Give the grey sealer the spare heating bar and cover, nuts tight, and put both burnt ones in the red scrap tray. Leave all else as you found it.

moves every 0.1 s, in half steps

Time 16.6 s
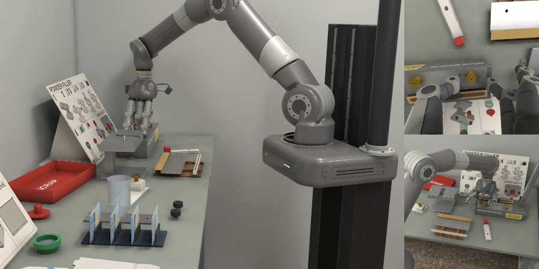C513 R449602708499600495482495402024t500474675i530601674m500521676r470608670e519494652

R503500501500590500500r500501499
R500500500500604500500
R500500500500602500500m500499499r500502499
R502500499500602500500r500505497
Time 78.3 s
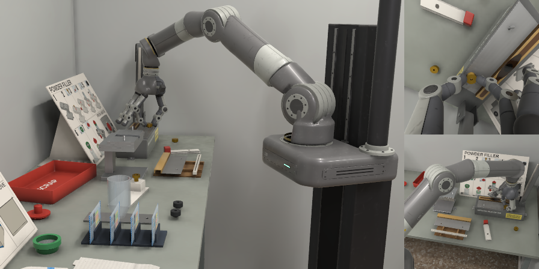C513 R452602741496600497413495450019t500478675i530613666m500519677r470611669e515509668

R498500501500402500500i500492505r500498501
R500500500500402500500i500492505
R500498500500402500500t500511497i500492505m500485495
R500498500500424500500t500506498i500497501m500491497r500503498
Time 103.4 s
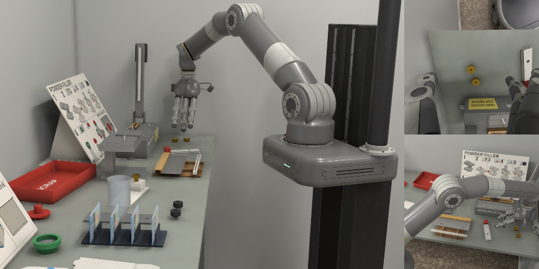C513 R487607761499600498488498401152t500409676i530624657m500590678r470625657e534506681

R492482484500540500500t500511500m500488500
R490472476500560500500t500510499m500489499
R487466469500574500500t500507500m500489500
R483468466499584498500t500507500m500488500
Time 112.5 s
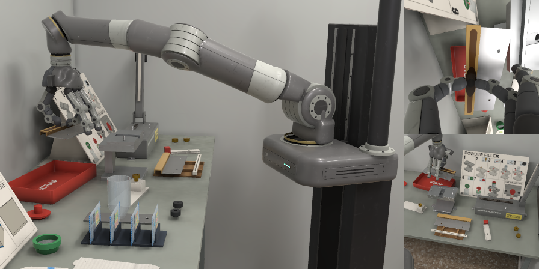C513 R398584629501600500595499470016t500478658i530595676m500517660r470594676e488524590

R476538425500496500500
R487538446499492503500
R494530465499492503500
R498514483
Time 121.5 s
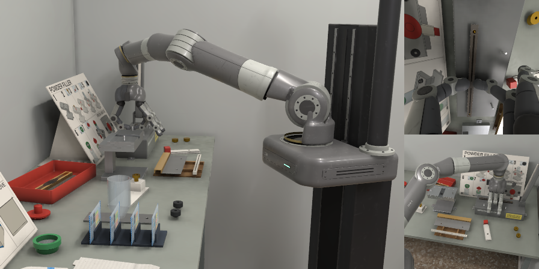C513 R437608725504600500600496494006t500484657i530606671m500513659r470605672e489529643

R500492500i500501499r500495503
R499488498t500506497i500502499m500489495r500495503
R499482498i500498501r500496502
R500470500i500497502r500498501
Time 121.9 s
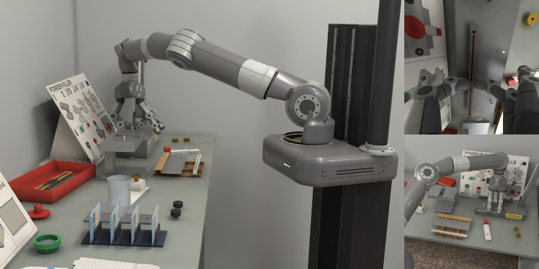C513 R437606725504600500600496494006t500484657i530606671m500513660r470599675e489528643

R499460498i500499501r500499500
R494454487i500499500r500499500
R489452474500502500500i500501499r500498500
R480444452r500497501
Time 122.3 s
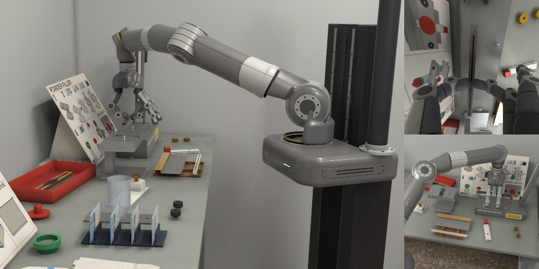C513 R435595721503600500600497493006t500484657i530604672m500513660r470596675e490524641

R472436436500502500500i500498501
R465442421
R463454413500502500500
R461470408500504500500i500497501
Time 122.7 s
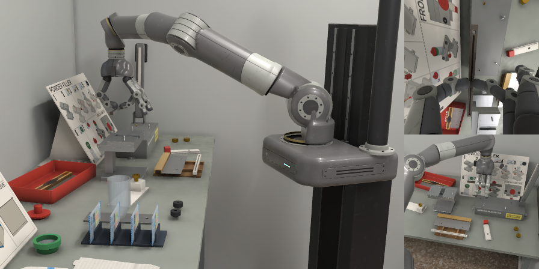C513 R428584706503600500600497492006t500484657i530602673m500513660r470595676e490517630

R461482403498504501500
R457490401498504501500i500497501
R460492402500504500500i500496502
R460494402500504500500
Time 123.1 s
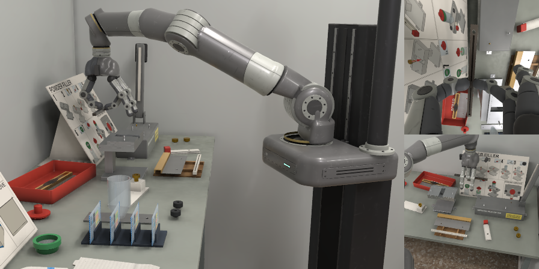C513 R418581681502600500599498488006t500484657i530597675m500513660r470595676e490515616

R462496401500506500500i500496501e496508444
R462500401498506501500e496512444
R461502399498504501500e499510449
R462500401500506500500
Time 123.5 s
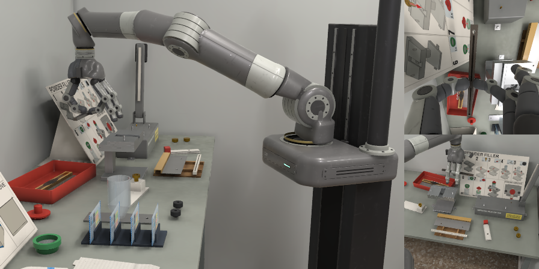C513 R410581662502600500599498484006t500484657i530594676m500513660r470595676e489517604

R462502401500506500500
R460504402499506503500
R460508402499508503500
R462512402500508500500
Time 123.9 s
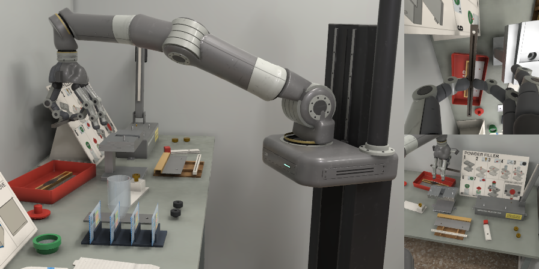C513 R402582639501600500598499479006t500484657i530594676m500513660r470595676e489520595

R463520404500506500500
R466534410499504503500
R474542421499504503500
R482540442
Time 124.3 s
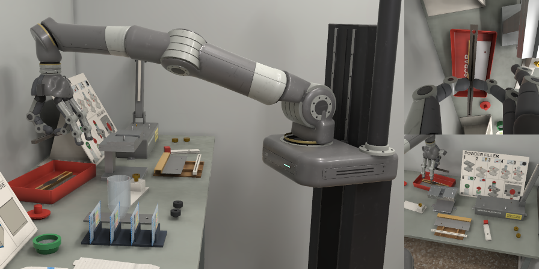C513 R394590618500600501597500474006t500484657i530594676m500512660r470595676e488527588

R490532462
R496516482
hold
hold
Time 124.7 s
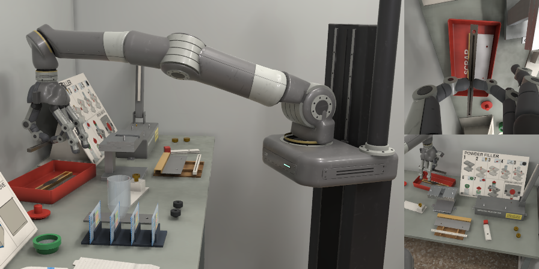C513 R393593614500600500597500475006t500484657i530594676m500512660r470595676e487529585

hold
hold
R501518502
R501538502
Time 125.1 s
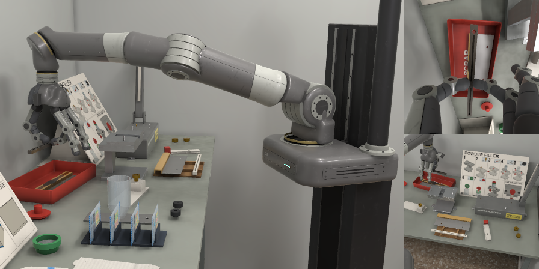C513 R393594615500600500597500475006t500484657i530594676m500512660r470595676e487529585

R500556500
R500562500
R500554500
R500542500
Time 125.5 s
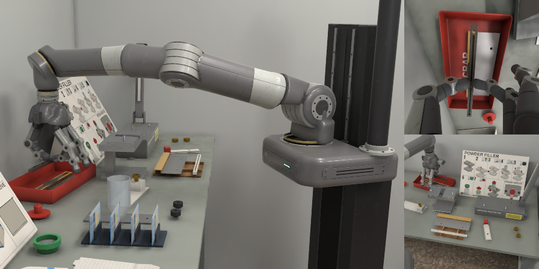C513 R393608615500600500597500475006t500484657i530594676m500512660r470595676e486534583

R502538499
R502542499e496524488
R500540500
R501536502
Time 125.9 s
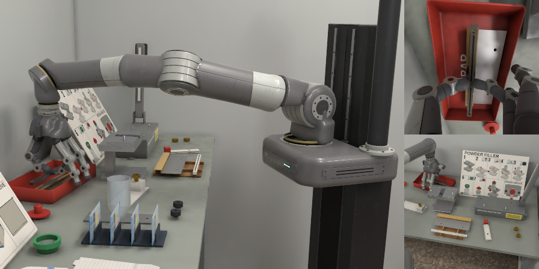C513 R393616615500600500597500475006t500484657i530594676m500512660r470595676e486539581

R501526502
R500518500t500505497m500492496
Rt500502499m500497499
R500502500t500499500m500501500
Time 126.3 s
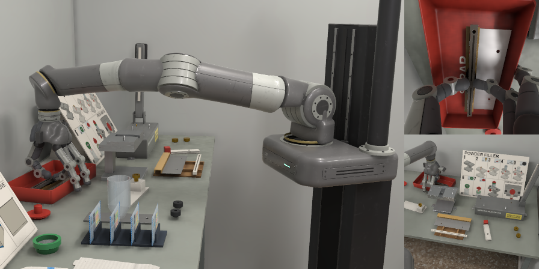C513 R393621615500600500597500475007t500483657i530594676m500513660r470595676e485541581

Rt500498500m500502500
Rt500496500m500503499
Rt500496500i500507497m500505500r500507497
Ri500515492m500504500r500516491
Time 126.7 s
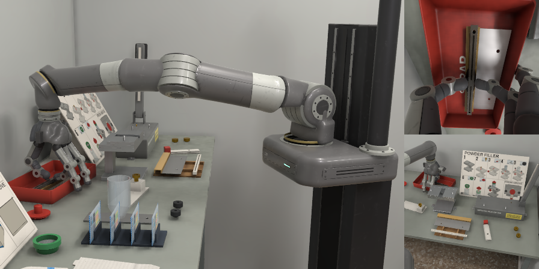C513 R393621615500600500597500475013t500480657i530596675m500516660r470596676e485541581

Ri500521488r500517490
Ri500519488r500516490
Ri500515489r500514490
Ri500509493r500511491
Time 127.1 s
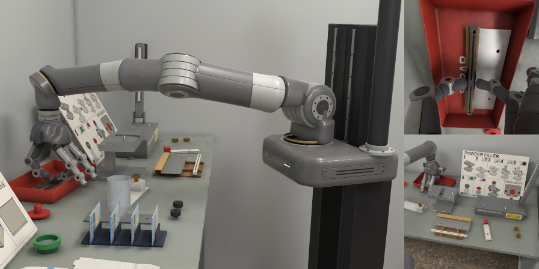C513 R393621615500600500597500475016t500479657i530620661m500519660r470619662e485541581

Rt500500501i500506495r500507494
hold
R500498500
R500484500r500501499
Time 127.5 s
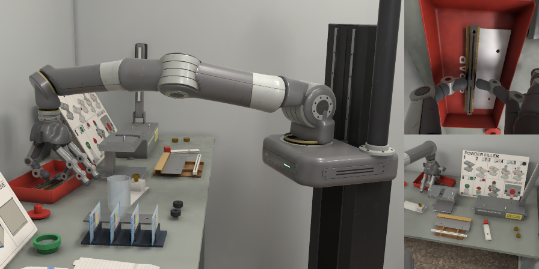C513 R393620615500600500597500475017t500479658i530624657m500519660r470624657e485541581

R500468500
R500458500
R500454500
R501456502
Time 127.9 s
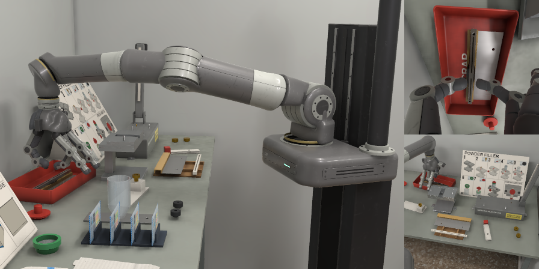C513 R393612615500600500597500475017t500479658i530624657m500519660r470625657e486537581

R501462502
R500478500
R500492500
R500500500
hold
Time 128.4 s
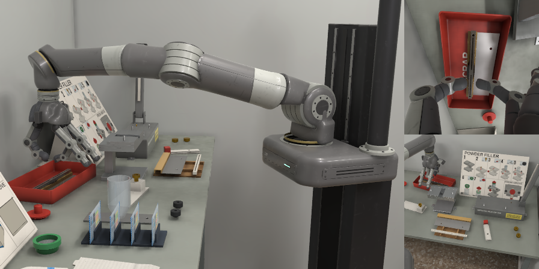C513 R393607615500600500597500475017t500479658i530624657m500519660r470625657e487534582

Rm500501500
Rt500492508i500496504m500509507r500495504
Rt500472518i500485511m500530518r500485512
Rt500446520i500474517m500548519r500474517
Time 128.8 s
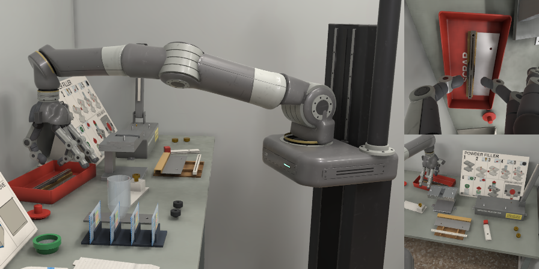C513 R393607615500600500597500475051t500464671i530615665m500538674r470616664e486534582

Rt500443511i500472516m500555510r500472516
Rt500458502i500480511r500480511
Rt500476496i500490505r500490505
Rt500487496m500511498
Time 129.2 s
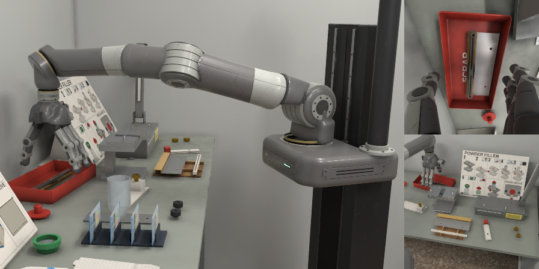C513 R393607615500600500597500475145t500415678i530592678m500583680r470592677e486534582

hold
R502498499t500501499i500495500m500498499r500495500
R513484498500504500500t500511499i500488500m500489499r500487500
R528464497499508498500i500488500m500489500r500488500
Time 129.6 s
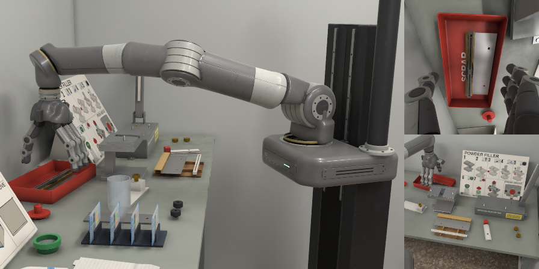C513 R395605615500600500596500472141t500417676i530582679m500580678r470581678e487533581

R547442499499512498500t500510499i500489499m500490499r500489499
R562430503499514498500t500507500i500489500m500489500r500489500
R575424512501512497500t500507500i500489500m500489500r500488500
R586426520501508497500t500506500i500488500m500488500r500488500e549434469
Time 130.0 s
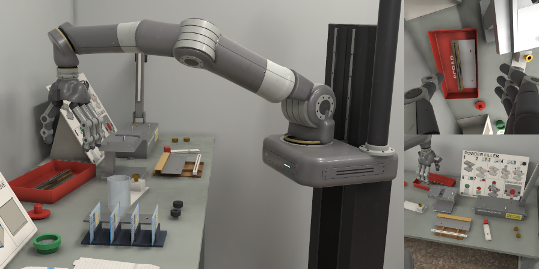C513 R407591616500600500594500465121t500425676i530570678m500569678r470569678e496520574

R594436531498502496500t500507500i500488500m500488500r500488500e555436475
R598450540500498496500t500507500i500488500m500489500r500488500
R601466546500494496500t500509500i500488500m500488500r500488500
R605478548500492496500t500509500i500488500m500488500r500488500
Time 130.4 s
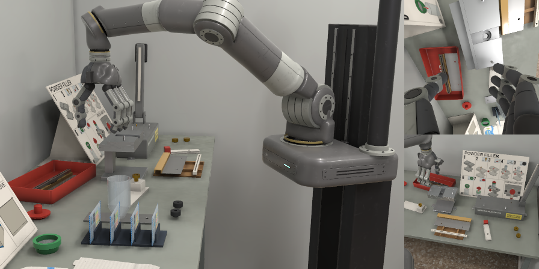C513 R428580624501600499594499465100t500432676i530555678m500555678r470555678e509506569

R606490552500492496500t500510500i500488500m500488500r500488500
R606498552500492496500t500511500i500488500m500488500r500488500
R608502551500490496500t500511500i500488500m500488500r500488500
R608504551500490496500t500511500i500488500m500488500r500488500
